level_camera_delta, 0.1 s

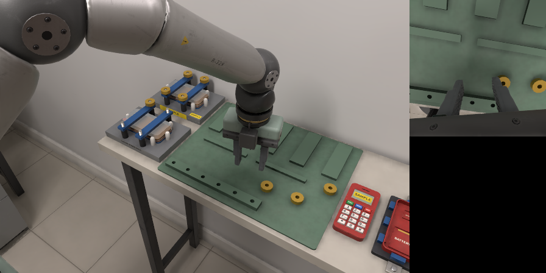R 80 530 520, 0 100 0, 94 0 -34, 42. Base. Camera 1439, -2 66 75, 100 4 0

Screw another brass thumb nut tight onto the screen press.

R528509474500492500500 B500500500
